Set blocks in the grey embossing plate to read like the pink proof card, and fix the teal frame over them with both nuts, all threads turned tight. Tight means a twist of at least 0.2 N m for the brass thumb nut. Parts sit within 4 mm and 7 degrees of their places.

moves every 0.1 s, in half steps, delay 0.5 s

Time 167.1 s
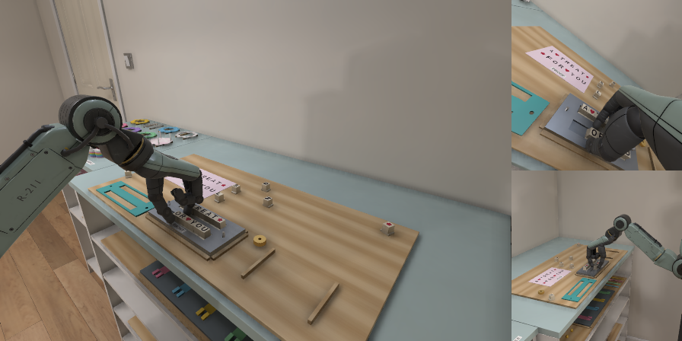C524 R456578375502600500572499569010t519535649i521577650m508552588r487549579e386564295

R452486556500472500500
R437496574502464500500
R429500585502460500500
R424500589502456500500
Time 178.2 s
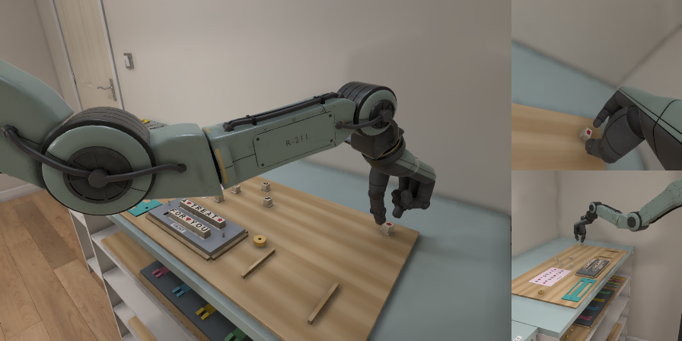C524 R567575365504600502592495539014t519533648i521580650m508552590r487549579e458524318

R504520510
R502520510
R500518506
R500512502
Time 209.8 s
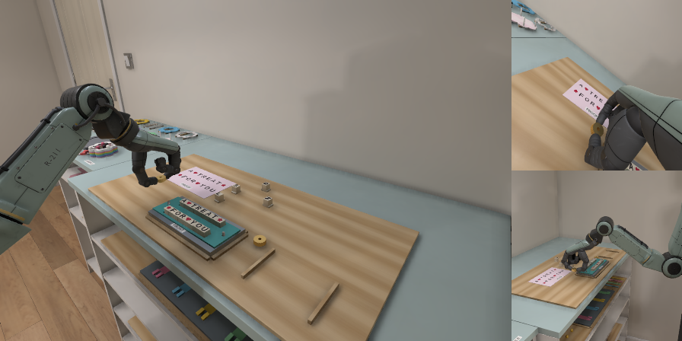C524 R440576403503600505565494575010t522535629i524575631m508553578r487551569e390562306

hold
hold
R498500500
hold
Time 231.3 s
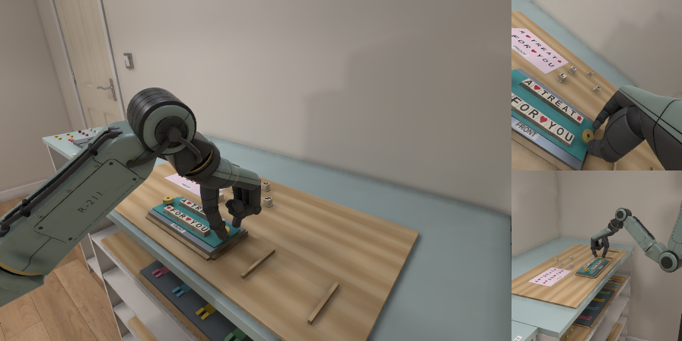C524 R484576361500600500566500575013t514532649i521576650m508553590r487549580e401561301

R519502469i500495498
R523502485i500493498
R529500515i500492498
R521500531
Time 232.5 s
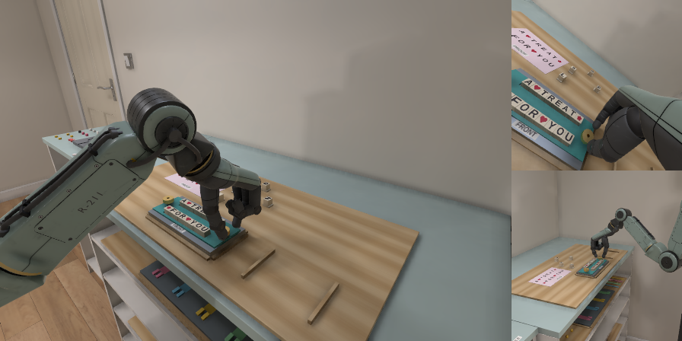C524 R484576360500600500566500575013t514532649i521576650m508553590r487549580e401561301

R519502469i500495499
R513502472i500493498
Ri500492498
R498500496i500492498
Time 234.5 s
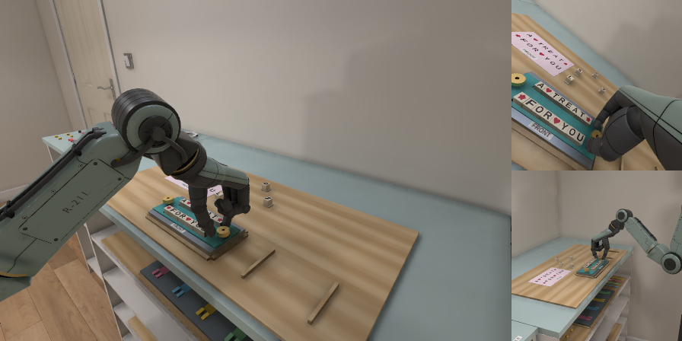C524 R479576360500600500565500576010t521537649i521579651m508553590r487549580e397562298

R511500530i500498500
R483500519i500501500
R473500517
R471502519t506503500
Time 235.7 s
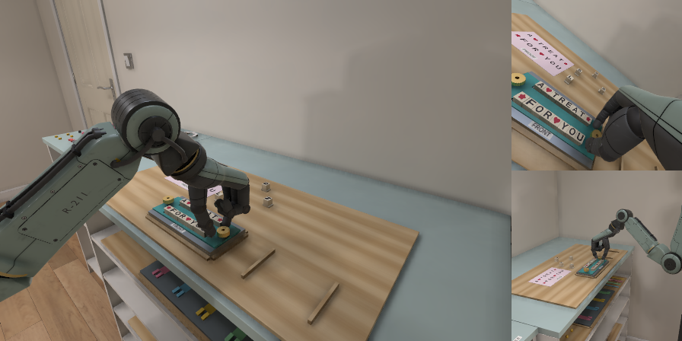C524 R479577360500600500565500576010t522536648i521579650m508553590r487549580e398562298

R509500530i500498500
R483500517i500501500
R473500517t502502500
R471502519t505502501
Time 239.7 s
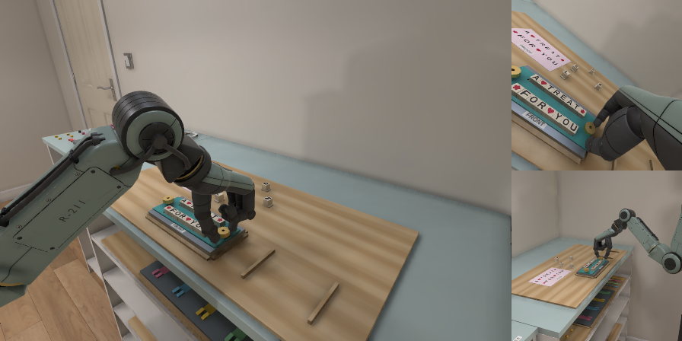C524 R484577355500600500566500575011t520536649i521579650m508553590r487549580e400562299

R480502509t510503500
R488504494502496500500t509503500i499502500
R501494486502470500500t507501499i499505500
R508484488500446500500
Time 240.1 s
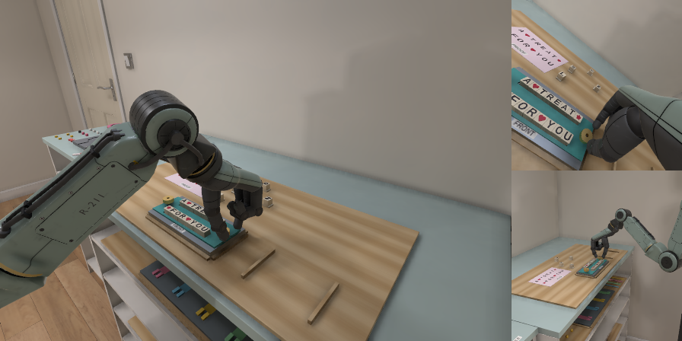C524 R485577360500600500566500575011t515534649i521575650m508553590r487549580e402561300

R508486492500460500500t499497500
Rt497498500i500501500
Rt496498500
hold
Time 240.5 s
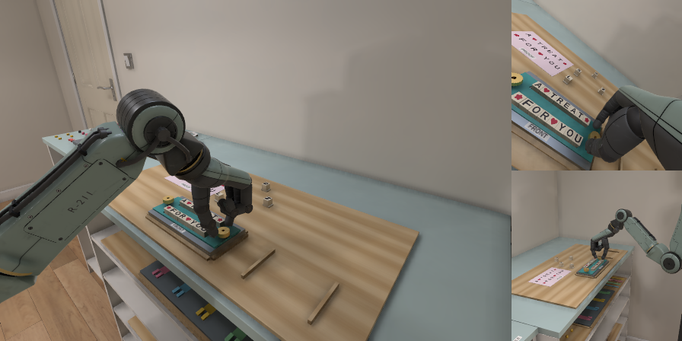C524 R481577361500600500562500579011t522535649i521577650m508553590r487549580e401562300

hold
R500508500
R498516500
R498516500
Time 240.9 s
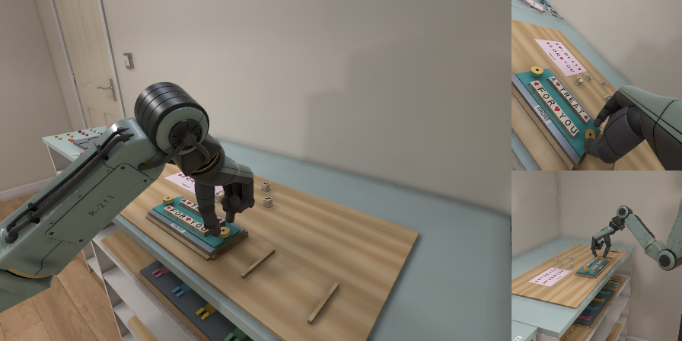C524 R482574360501600500542500591015t522532648i520581650m508553590r487549580e406561301

R500510500500500500500t500501500i500499500
Rt500504500i500496500
R500502500i500496500
Ri501495500
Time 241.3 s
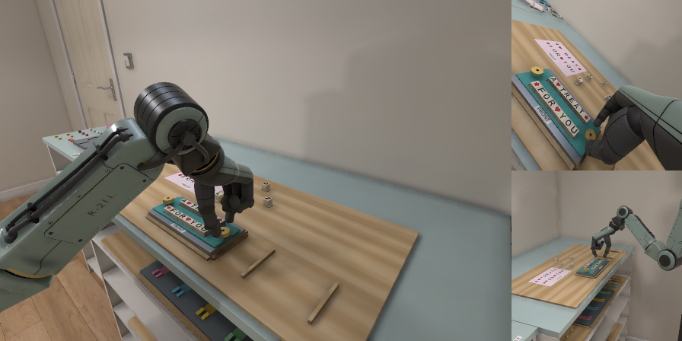C524 R482576360500600500542500591016t520531648i520581650m508553590r487549580e405561300

Rt500503500i501495500
Rt500498500
Rt501505499i501493498m500500499r500500499
Rt502520494i503479493m500500497r500500496
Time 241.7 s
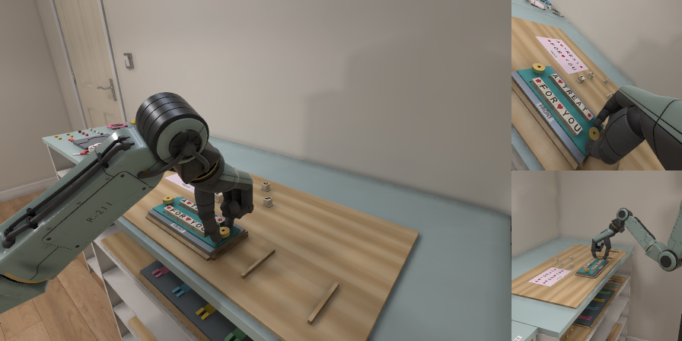C524 R482577360500600500542500591013t520534648i520579650m508553590r487549580e404561300

Rt504534487i506467485m500499496
Rt504537485i507464483m500500496r500500496
R500500500500504500500t504537485i507463482m500500496r500500497
R500500500500524500500m500500496r500500497
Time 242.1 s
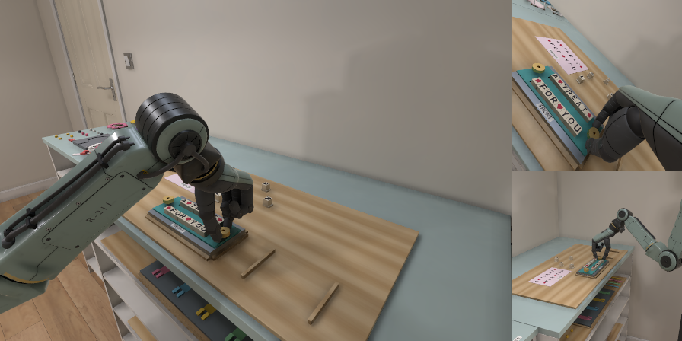C524 R482577360500600500542500591010t520534648i521575650m508553590r487549580e404561300

R500500500500546500500m500500496r500500497
R500500500500558500500m500500496r500500497
R500500498500560500500t508537484m500500496r500501497
R500500496500558498500
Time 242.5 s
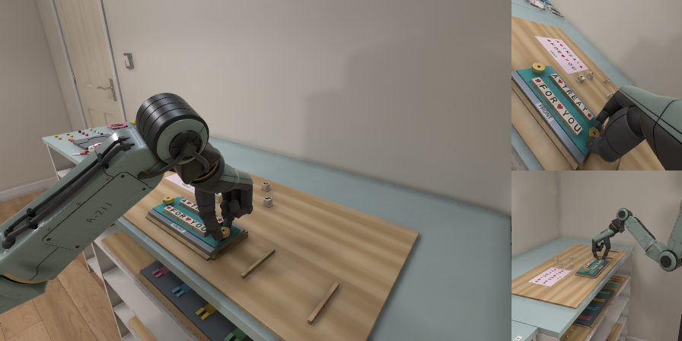C524 R482578360500600500544500590007t520537648i521573650m508553585r487549575e404561300

R502500496500554498500t513536485m500500497r500501497
R502500496500534500500
Rt514536485m500501498r500501498
hold
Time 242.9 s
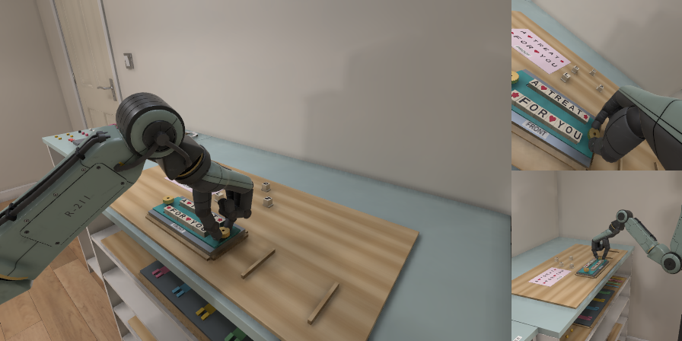C524 R482577360499600500576500566005t513538647i523573650m508553580r487549571e397562299

R500500496t515536485m500501499r499502499
R500500496500502498500
R500502496500516500500
R500502496500532500500
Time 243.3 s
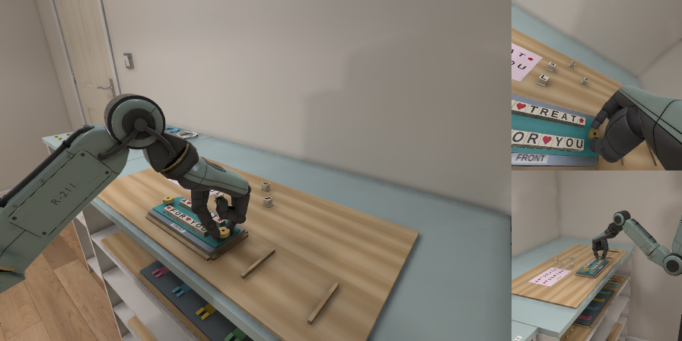C524 R482577360500600500590500544005t513538647i523572650m508553577r487550568e395563300

R500500496498538500500t515537484i505465483
R500500496498536500500
R500502496500522500500
R498502496500508500500t516537484
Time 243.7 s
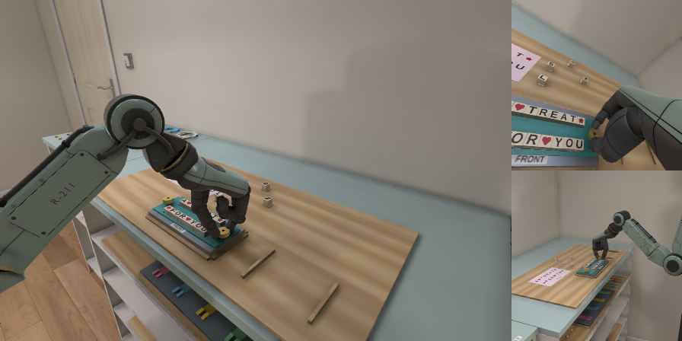C524 R482577360500600501592500539006t514538647i523573650m508554576r486552567e395563300

hold
hold
R498502496500518500500t518537484
R498502496500532500500
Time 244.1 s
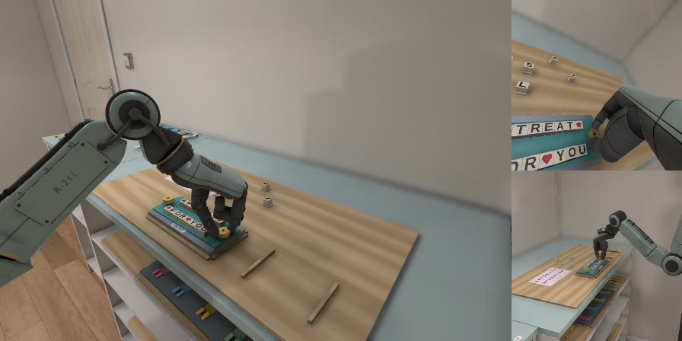C524 R482577360500600501599500517006t514538647i523573650m508554576r486552567e395562302

R498502496498536500500
R498512498498534502500t505530486i506468484
R496512498498522502500t505531486
R496512498
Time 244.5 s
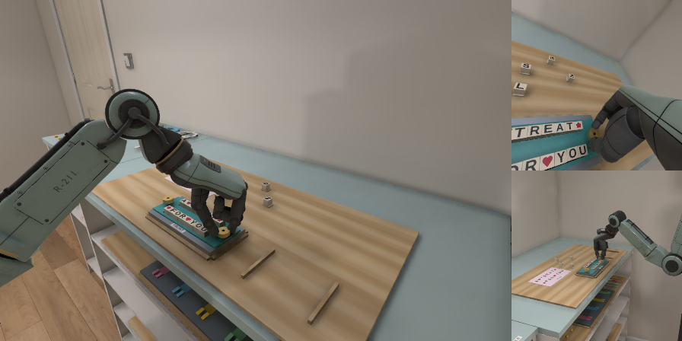C524 R482577360500600501599500511006t515538647i523573650m508554576r486552567e396562302

R496512498498502504500
hold
R496512496498498504500t507530487
R496512496498480504500t506521492i504479490m500500502r501498503
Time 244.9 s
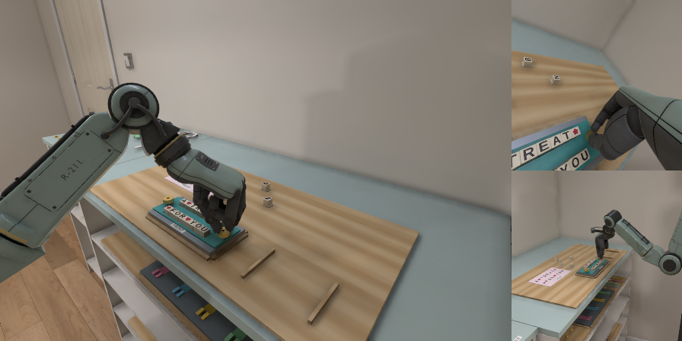C524 R482576360502600501599498489000t517544646i522567648m508554576r486552567e397562305

R496512498498466504500t503502499i500498498m500499505r501497508
R496512500500474502500t501488502i498512501m500499511r500499508
R496510504t498486502i494515501m499500509r500498508
R498500502t499483503i496516502m499500508r500499506
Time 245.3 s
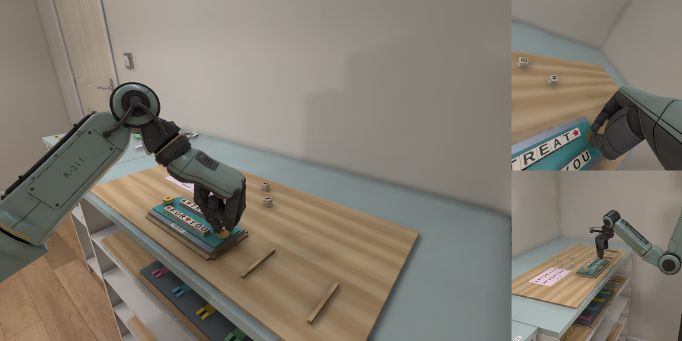C524 R482576360502600501599499488000t517544646i522567648m508554576r486552567e398561306

R498490500498494504500t499482503i498508501m500500503
R498488498498468502500t500490501i500501500m500500502
R500494500500442500500t500497500i500498500m500500501
R500498500500432500500t500503500
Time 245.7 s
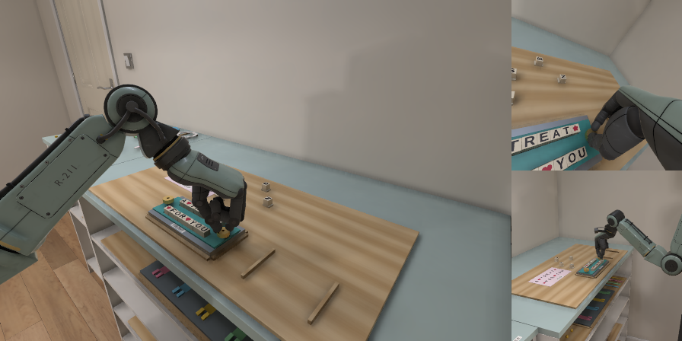C524 R482576359501600501600499504002t520543646i522575649m508553585r486550576e396562303

R500500500500430500500t500505500
R502500502502430500500
R502500502502430500500
R500500500500430500500
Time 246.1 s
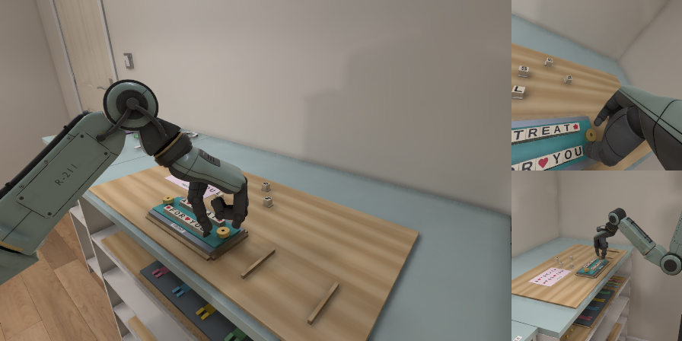C524 R482574359500600500596500527022t519527649i520582650m508553589r487549580e397562302

R500498500500434500500
R502498500502460502500
R502500500502488502500
hold
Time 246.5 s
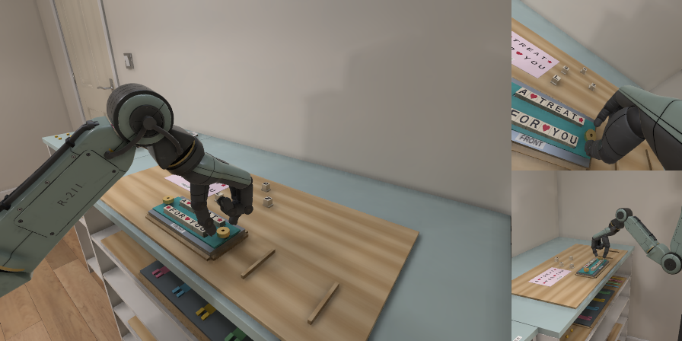C524 R482574360500600500568500573017t519531649i520581650m508553589r487549580e400562300

hold
R498510498
R498518498
R498518500
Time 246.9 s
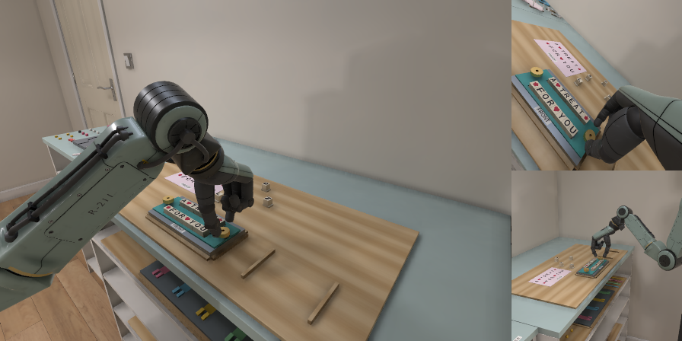C524 R482574360500600500542500591016t519531649i520581650m508553589r487549580e406561301

R500512500t500502500i500499500
Rt500505500i500496500
hold
Rt500505500i501495500
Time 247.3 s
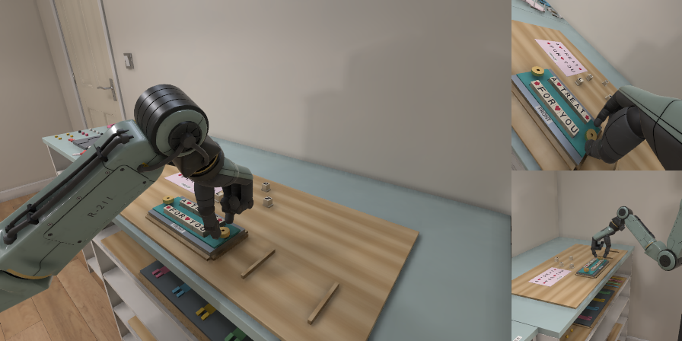C524 R482576359500600500542500591016t519532649i520581650m508553589r487549580e405561300

Rt500505500i501495500
Rt500505500i501495500
Rt500508498i500494498r500500499
Rt502522492i503480492m500500497r500500497
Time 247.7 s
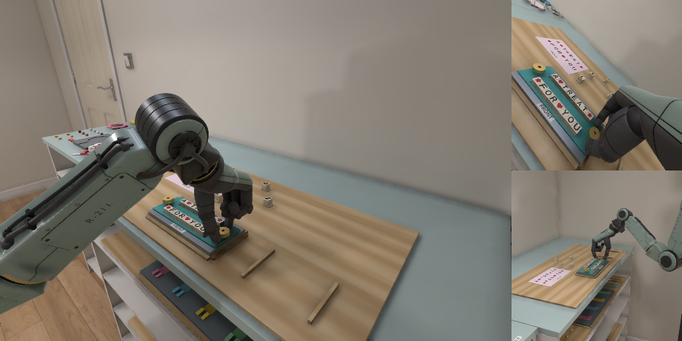C524 R482578359500600500543500591012t520534649i520579650m508553589r487549580e404561300

Rt504535485i506467485m500500496r500500496
Rt505539483i507464483
R500502500500502500500m500500496r500500496
R500500500500518500500m500500496
R500500500500536500500i507464483r500500497
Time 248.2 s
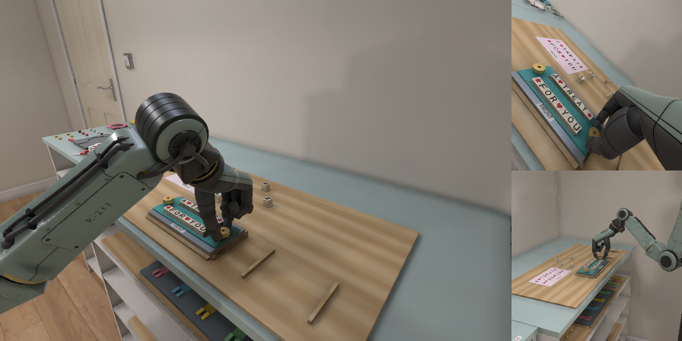C524 R482578359500600500543500590008t519537649i521576650m508553589r487549580e404561300

R500502500500544498500m500500496r500501497
R500500500500544498500
R502500498500544500500t510538483m500500496r500501497
R504500498500544500500
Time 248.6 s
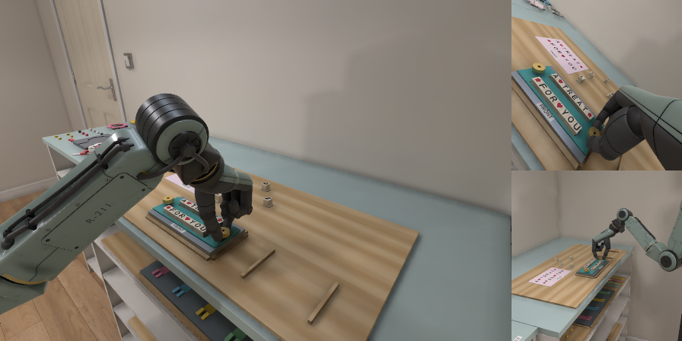C524 R482578359500600500545500589006t519538648i521574649m508553584r487549575e403561300

R504500496500546500500t515538484i506465484m500500497r500501497
R502500494498542500500t517538483m500501498
R502500494498526498500t520538483m500501498r500501498
hold
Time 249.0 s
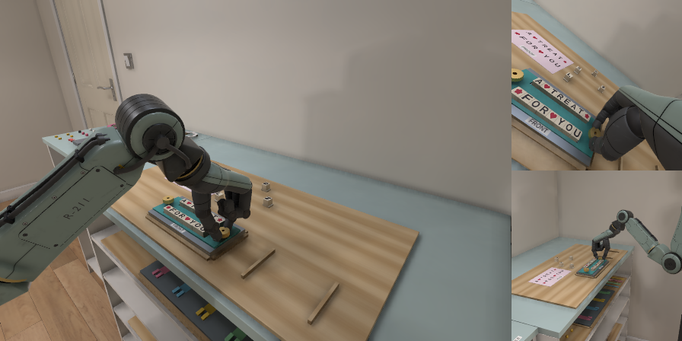C524 R481578360500600500571500571005t512539648i522574649m508553580r487550571e397562299

R502500492500504500500t522539483i505467484r500501499
hold
R504502492498506500500t523538483
R504502492498518500500
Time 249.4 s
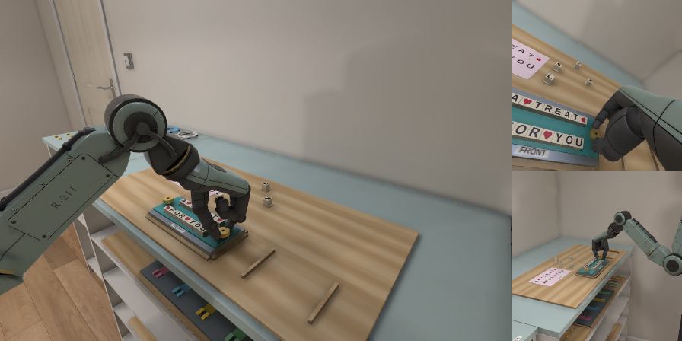C524 R481578360500600500589500546005t508539647i523573649m508554576r487551568e395563299

R502500494500534500500t524539483
R502502494500540500500
R504502490498538500500
R501506484496524502500t495520490i505470485
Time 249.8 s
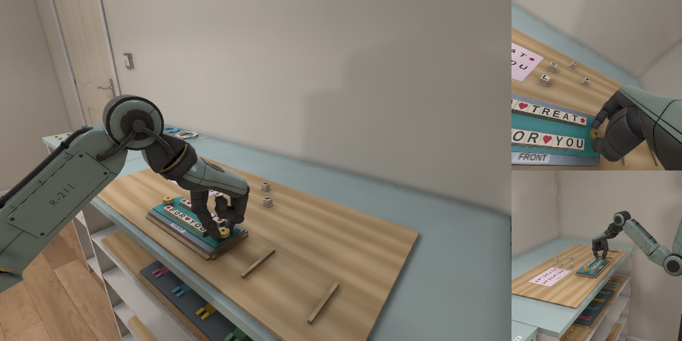C524 R481578360500600501590500544005t509539647i524573649m508554576r487552567e395563299

hold
R497506482498504502500t488485506i497510503m500498514r500497513
Rt490489506
Rt491492505
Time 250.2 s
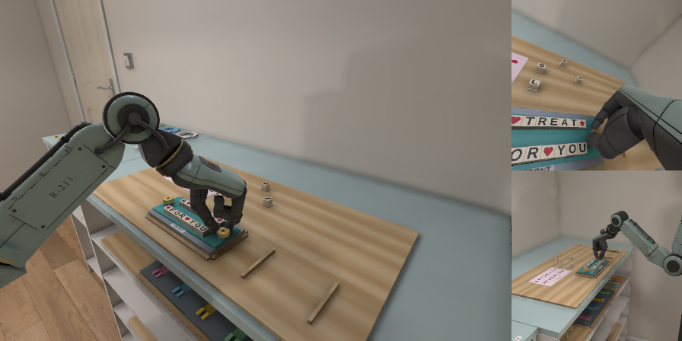C524 R482577361501600501597499523000t531558642i523567647m508554576r487552567e395562301

R499508484496498502500t489483504i499503501m500500503
R498510488496482502500t486475503i500503500m500501501
R498510490496466502500t482468503i499505500
R498508488498474500500t480466503
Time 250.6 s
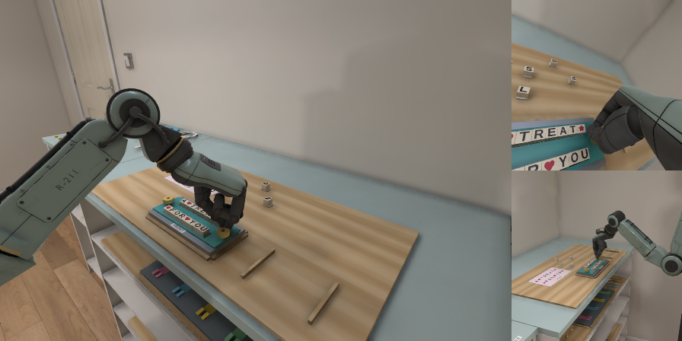C524 R482577362501600502599499516000t529556644i522567648m508553578r487550569e396562302

Rt481471501
R500488496t497496500
R500478502498494502500t506509500i500501500
R500482504498470502500t508513501
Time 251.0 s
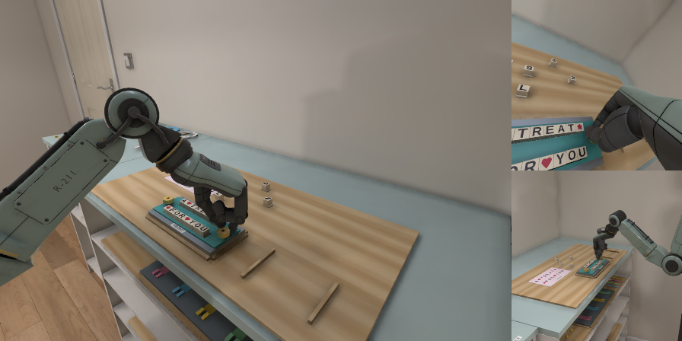C524 R482577361501600501597499525000t531549645i521576650m508552589r487549580e396562301

R500494502500444500500t506509500
R500498500502432500500
R500498498500430500500
R502500500500430500500
